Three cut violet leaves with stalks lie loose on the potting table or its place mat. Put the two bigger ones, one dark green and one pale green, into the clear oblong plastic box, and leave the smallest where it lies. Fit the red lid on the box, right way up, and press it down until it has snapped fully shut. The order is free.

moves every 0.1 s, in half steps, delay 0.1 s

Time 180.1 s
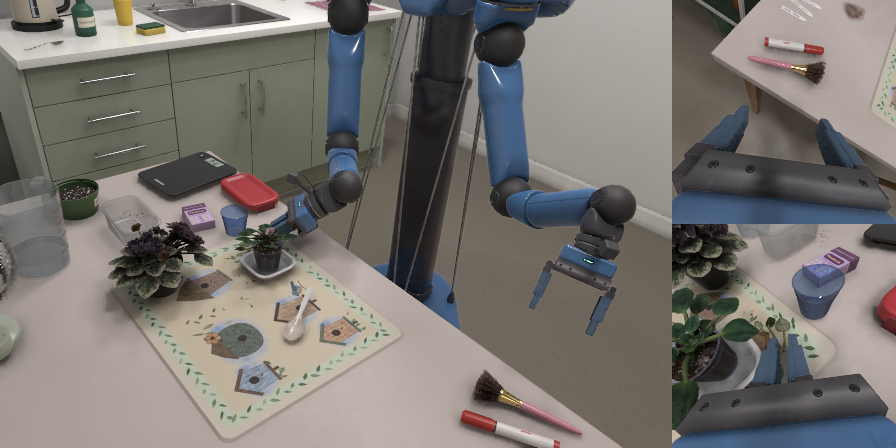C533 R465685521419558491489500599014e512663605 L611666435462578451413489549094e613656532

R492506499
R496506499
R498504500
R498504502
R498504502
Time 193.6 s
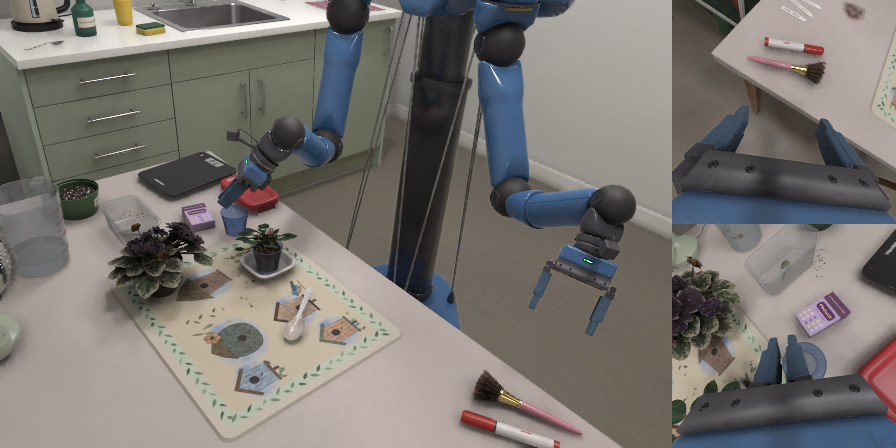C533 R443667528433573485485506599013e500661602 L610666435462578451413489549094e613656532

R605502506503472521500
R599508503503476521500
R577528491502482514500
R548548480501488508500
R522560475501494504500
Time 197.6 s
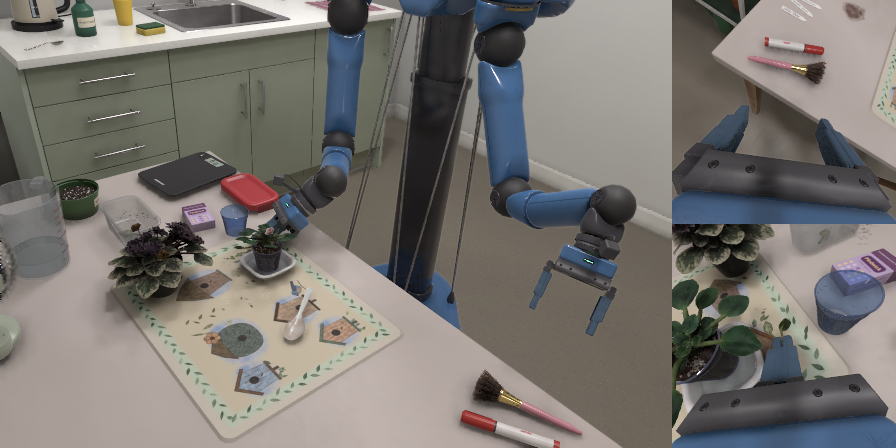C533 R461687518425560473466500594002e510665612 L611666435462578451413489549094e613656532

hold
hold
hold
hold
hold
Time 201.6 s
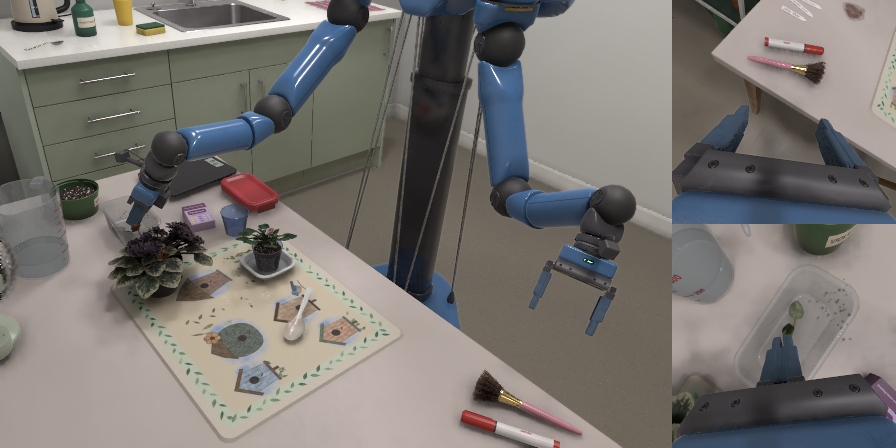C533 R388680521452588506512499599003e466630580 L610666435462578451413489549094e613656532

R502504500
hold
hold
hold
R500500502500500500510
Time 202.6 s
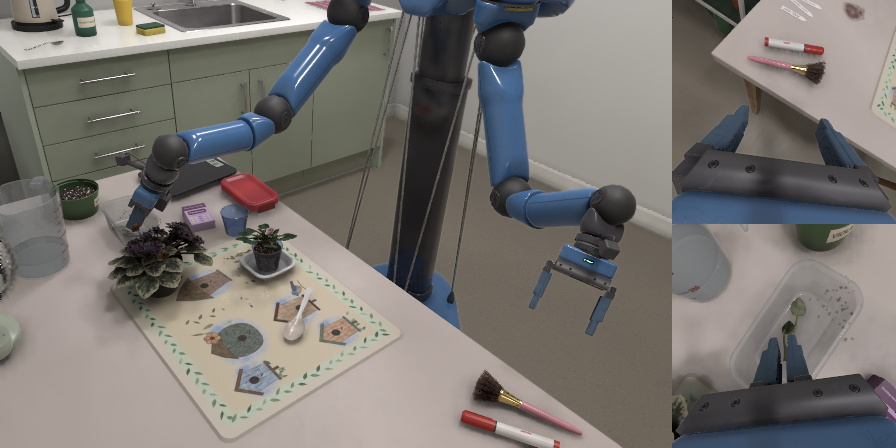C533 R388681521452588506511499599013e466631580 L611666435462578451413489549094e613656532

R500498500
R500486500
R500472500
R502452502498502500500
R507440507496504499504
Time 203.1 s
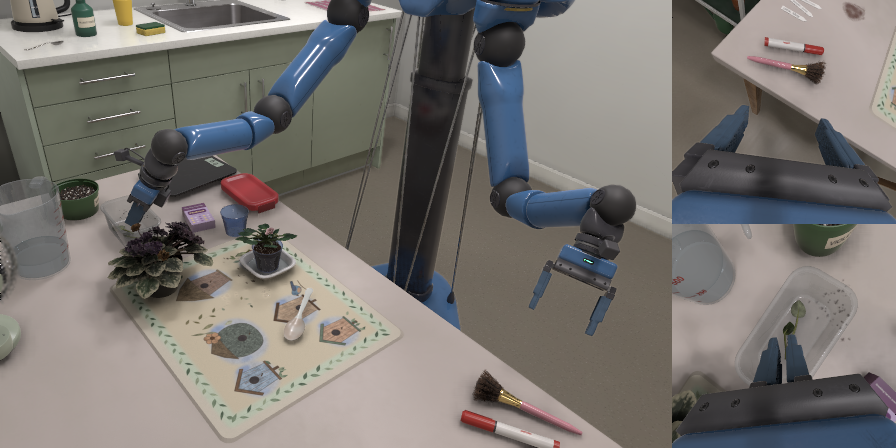C533 R389677521452588506512499599013e466631580 L610666435462578451413489549094e613656532

R522454524489512496500
R539478543479522492510
R556494562467532490500
R568502575462540487506
R575508582460542483500
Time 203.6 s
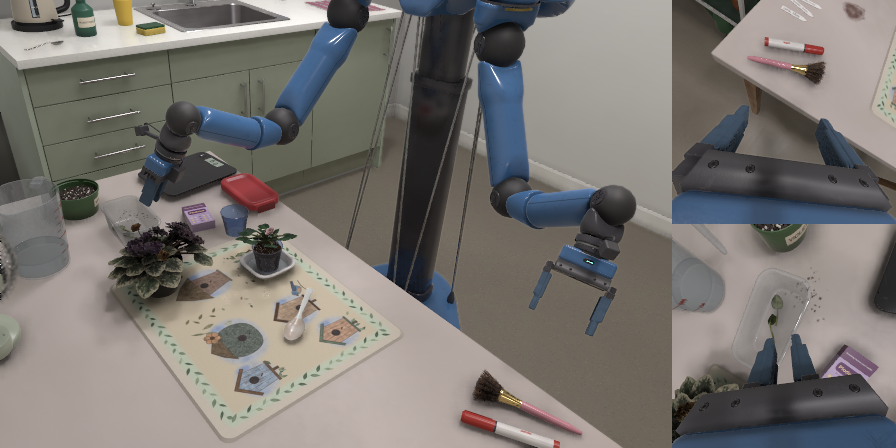C533 R399669531458590497531518593028e470642588 L610666435462578451413489549094e613656532

R575508582461544481506
R576510580465544480500
R572512575469540478500
R565522568477530482500
R559532557486520485500
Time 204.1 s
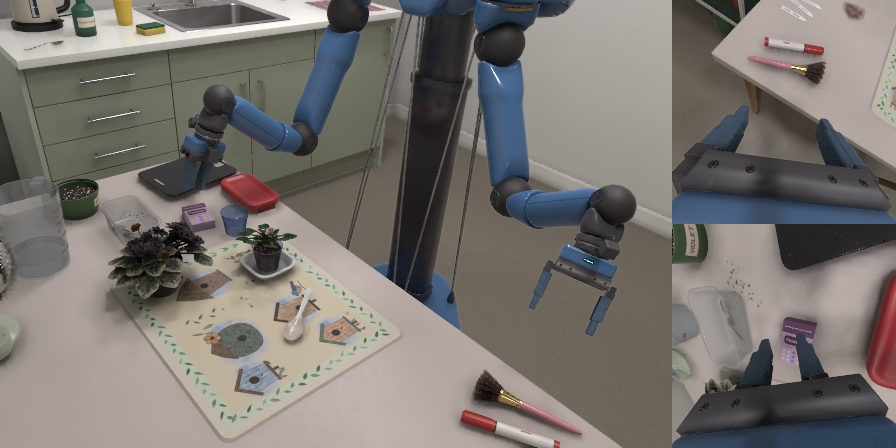C533 R419671552469593480567536565035e483660609 L611666435462578451413489549094e613656532

R551540545495510491500
R543542536501504494503
R530534525
R520524516
R511512508500500498500
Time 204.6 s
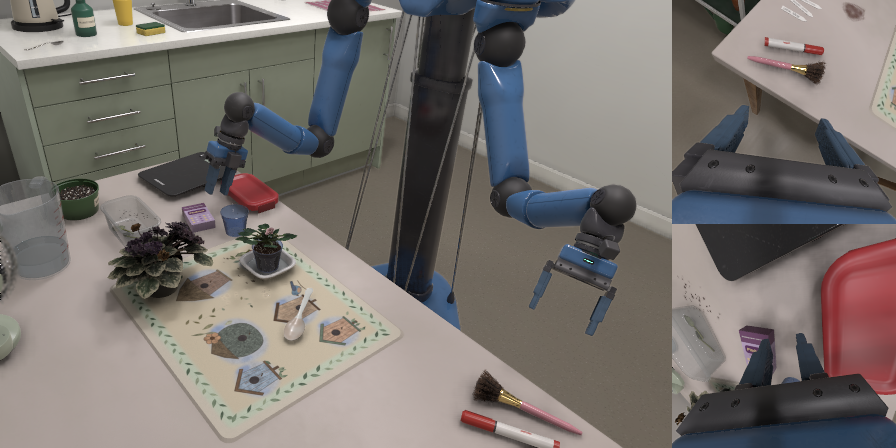C533 R430681563473594479573534559038e495666622 L611666435462578451413489549094e613656532

hold
hold
R500500500
hold
hold
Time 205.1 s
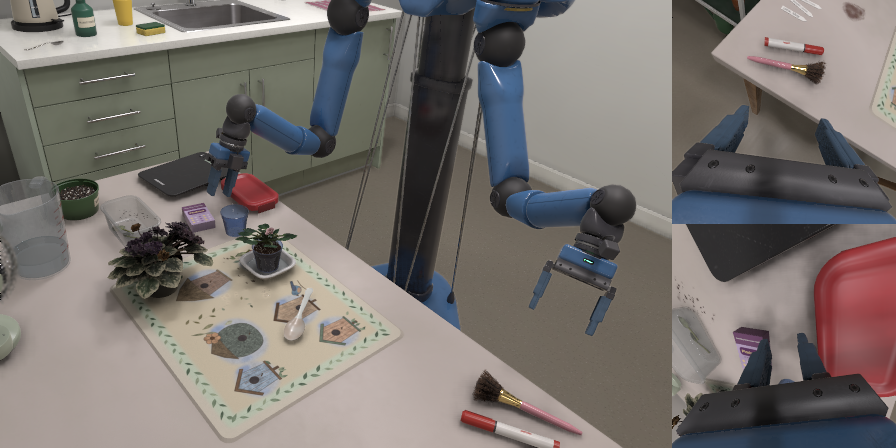C533 R431682563474594479574534559038e496667624 L610666435462578451413489549094e613656532

R505508505
R510514510
R516514513
R518510513
R518504515
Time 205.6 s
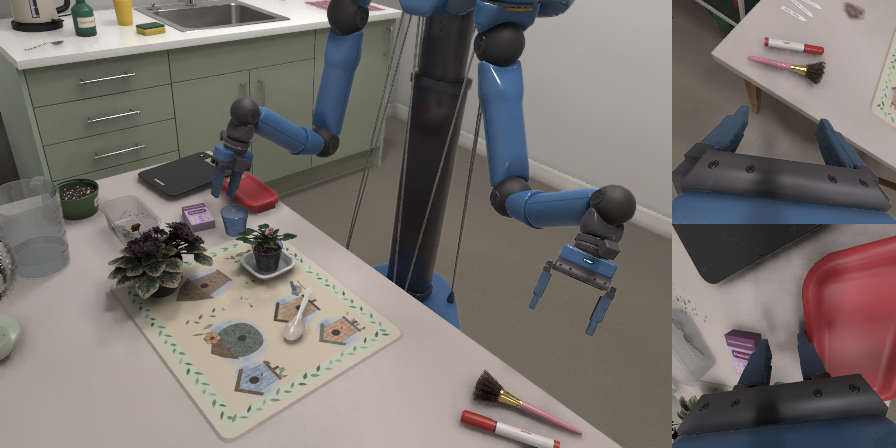C533 R433684565474594479573534559038e499668626 L610666435462578451413489549094e613656532

R518500515
R516500513
R514500511
R507500507
R502500502
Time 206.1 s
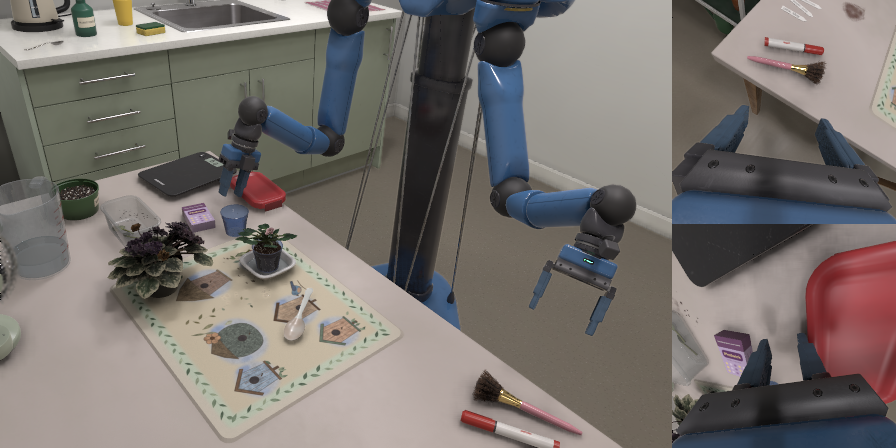C533 R438685569474594479573534559038e503669630 L611666435462578451413489549094e613656532

hold
hold
R498492500497500504500
R496484499494502509500
R494470499487506518500
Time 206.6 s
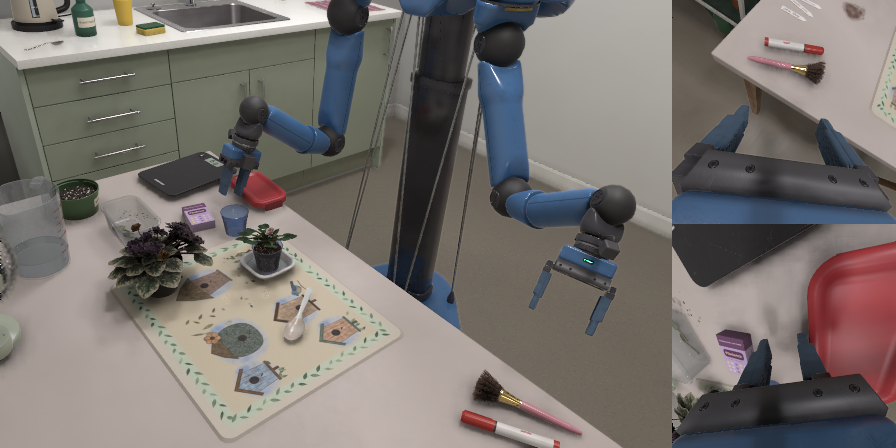C533 R437684569472593478573536558038e503669630 L610666435462578451413489549094e613656532

R494460501481506525500
R504466513479504529500
R516478523477502530500
R530486536474502534500
R539490543474502536500
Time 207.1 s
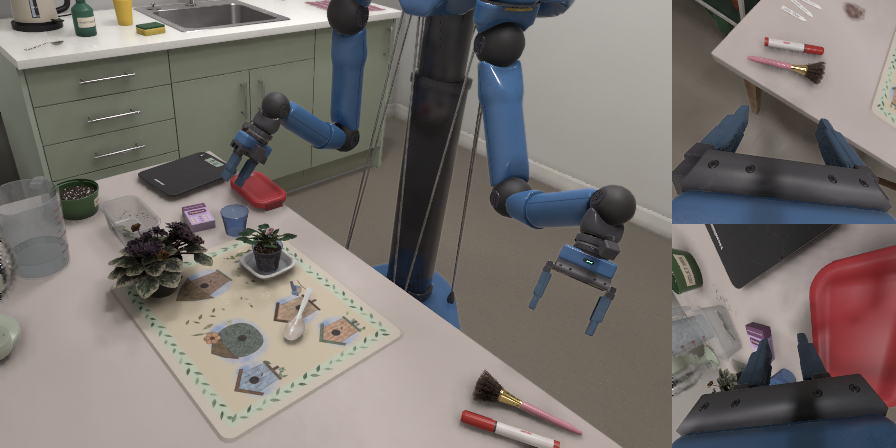C533 R439676572449578463562563546038e514669642 L610666435462578451413489549094e613656532

R543490548473500538500
R544490548471500538500
R548490553474500536500
R551494555476500532500
R548500551481500525500
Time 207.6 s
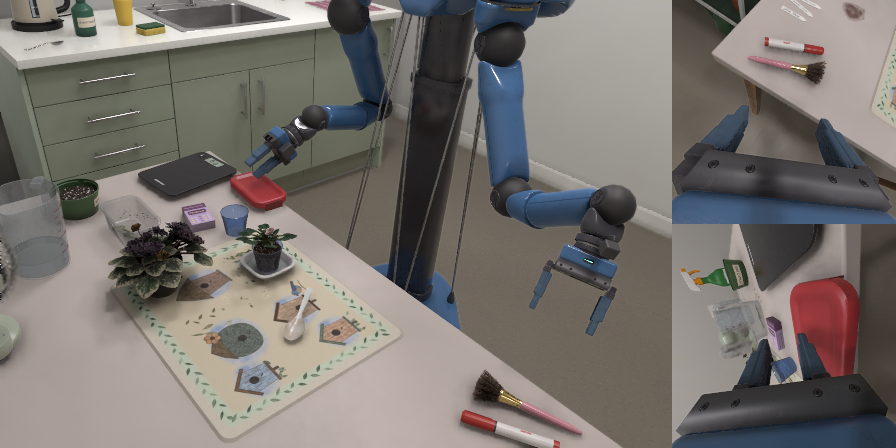C533 R451673586427545448536589527038e541656676 L611666435462578451413489549094e613656532

R543506544489498516500
R540508539492498511500
R531514532495500507500
R520522524495500505500
R508532512
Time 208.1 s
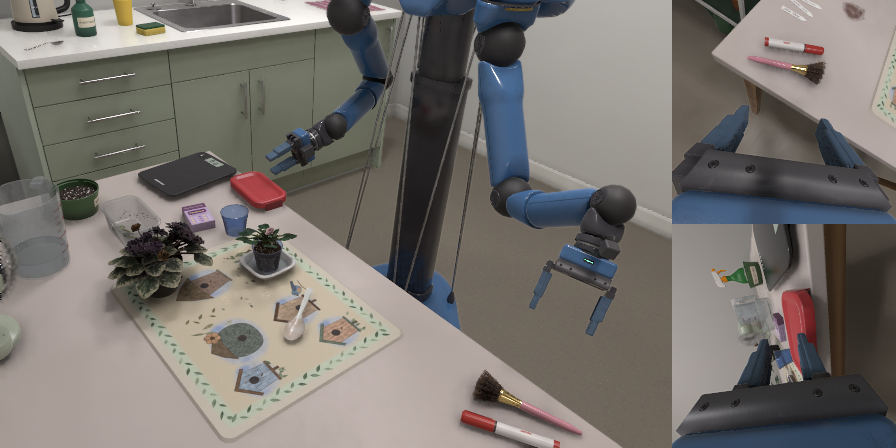C533 R462676596423531443524595519038e541640699 L611666435462578451413489549094e613656532

R498540502500502500500
R494536497502502498500
R494530497503500496500
R498518498
R500506500
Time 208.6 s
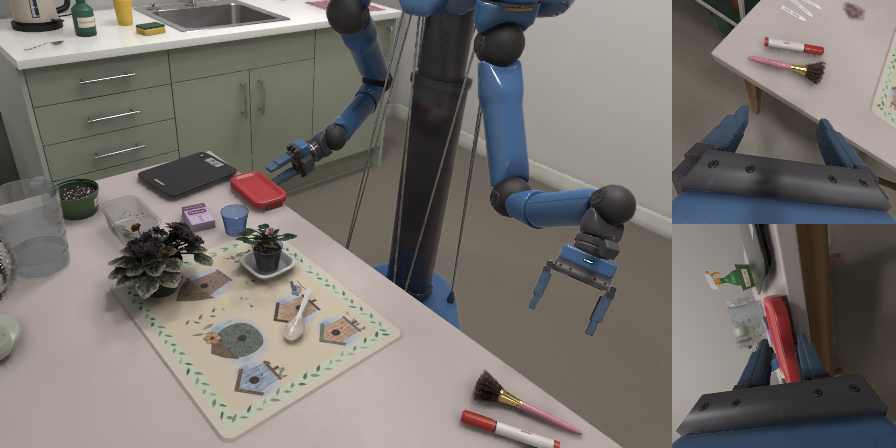C533 R462685597423531444525595519038e541641698 L610666435462578451413489549094e613656532

hold
hold
R495502495
R490504490
R486504489
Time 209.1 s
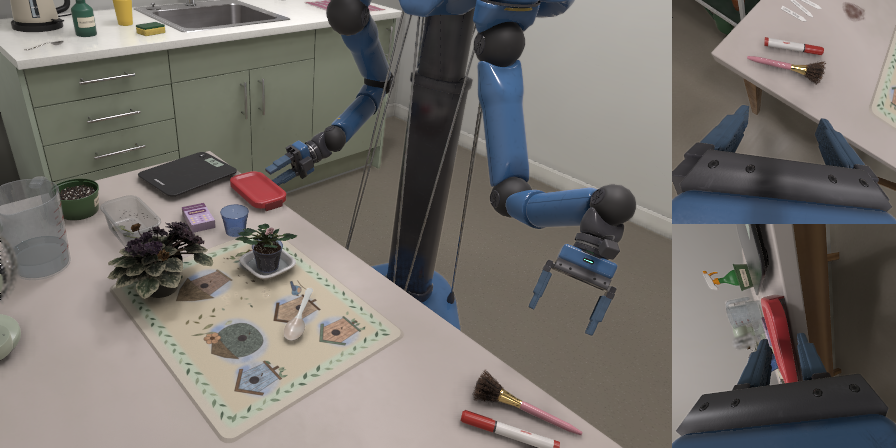C533 R461686596424532444525595519038e543642696 L610666435462578450413489549094e613656532

R486504489
hold
hold
hold
R500500500500500500496
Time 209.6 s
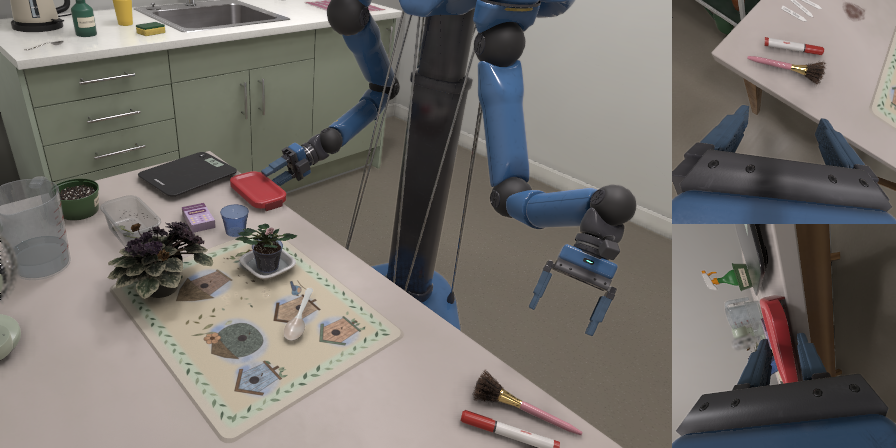C533 R459686595424532444526595519038e547644691 L611666435462578451413489549094e613656532

hold
R498500500500500500496
hold
hold
R500500500500500500496
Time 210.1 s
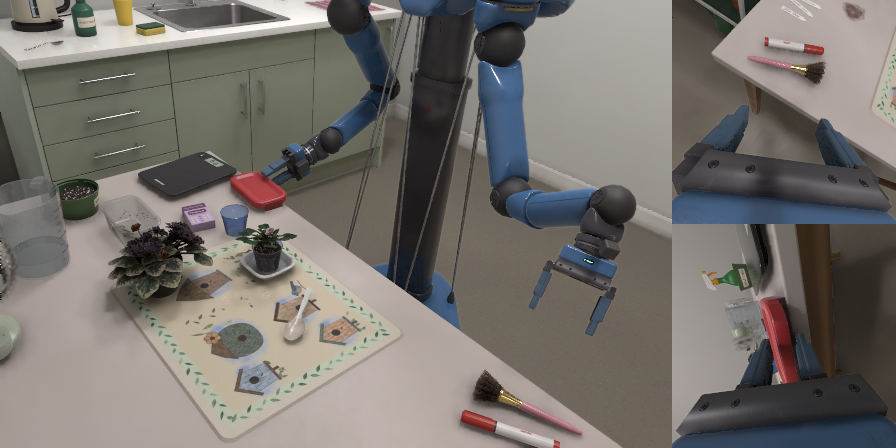C533 R459686594424532444525595519034e548645690 L611666435462578451413489549094e613656532

hold
R500500500500500500496
hold
R500498500500500500496
hold
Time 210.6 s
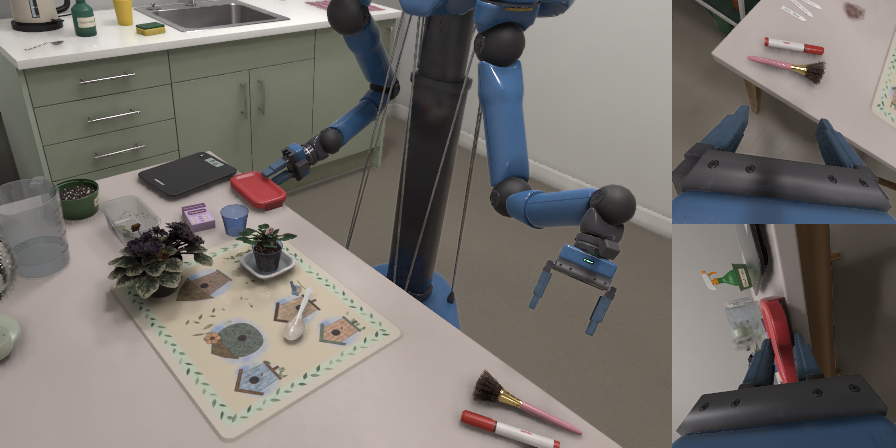C533 R459686594424532444525595519026e547645690 L611666435462578451413489549094e613656532

R500500500500500500496
hold
R500500500500500500496
hold
R500500500500500500496
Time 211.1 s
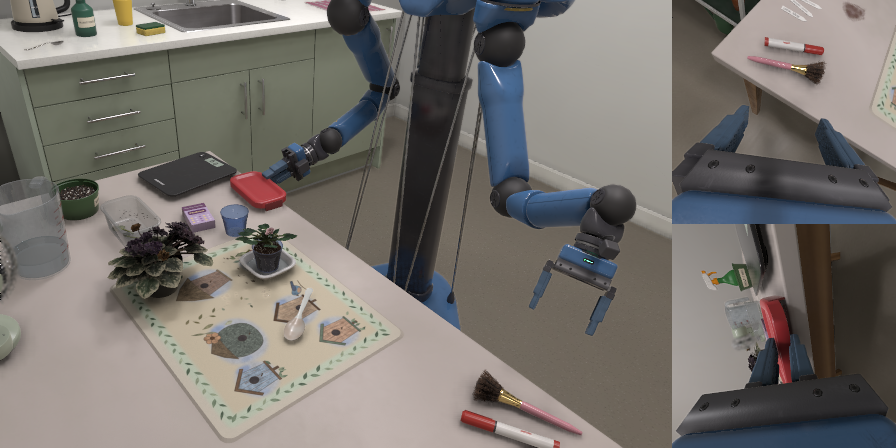C533 R459686594424532444525595519020e547645690 L611666435462578451413489549094e613656532

hold
R500498500500500500496
R500498500500500500505
hold
R500500500
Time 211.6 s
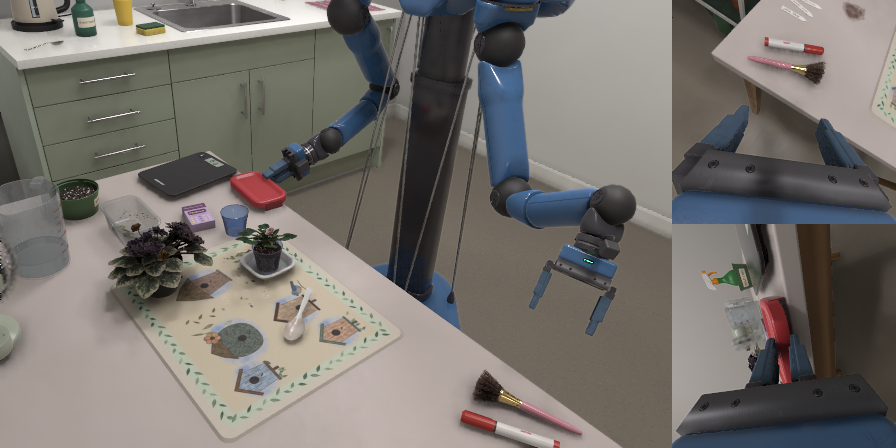C533 R459686594424532444525595519019e547645690 L611666435462578451413489549094e613656532

hold
hold
R500490500
R496478497
R484466489
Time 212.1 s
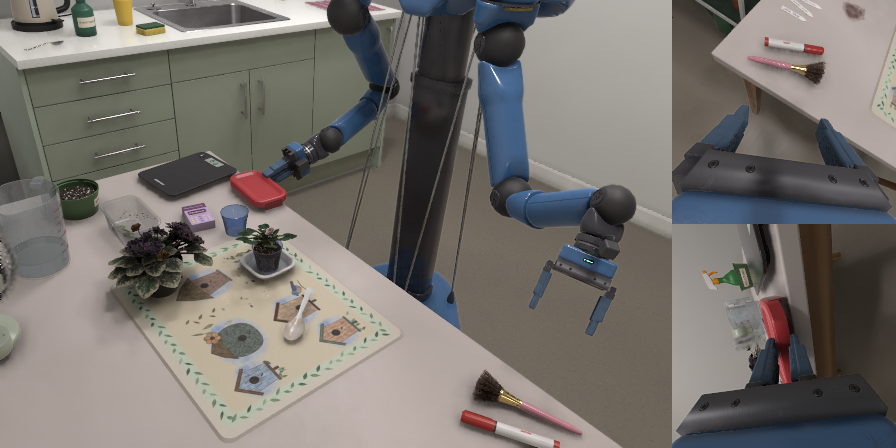C533 R459685594424532444526595519019e547644690 L611666435462578451413489549094e613656532

R469456478498500502500
R459450469
R452450463498498502500
R444452458498498502500
R437454453496498501500
